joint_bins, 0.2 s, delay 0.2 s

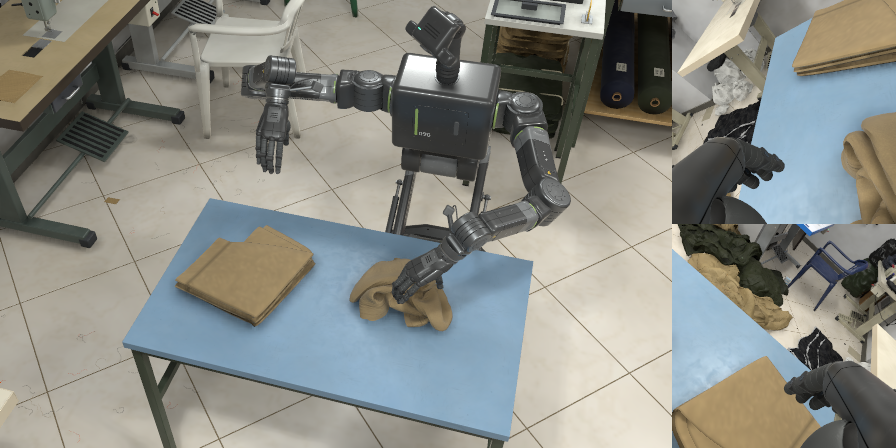R joints 100 82 -48 117 90 -95 29, 417 -377 322, 0 0 -100, 100 8 0, 96, tips 15 -12 123, 21 106 124, 4 106 125, -13 107 122, -28 104 102. L joints 92 20 -63 63 87 -74 -24, 646 49 169, -2 -1 -100, -45 89 0, 96, tips 15 7 124, 21 -104 125, 4 -104 125, -12 -103 122, -28 -102 104. Torso joints 171. Base. Camera 1862 186 1565, -69 -20 -70, -27 96 -1

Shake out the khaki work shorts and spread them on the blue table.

128 128 128 128 128 128 128 255 128 128 128 128 128 128 128 128 128 128 128 128 128 128 128 123 124 130 118 132 128 119 212 128 126 128 128 130 128 128 131 128 128 131 128 128 131 129 128 128 128 128
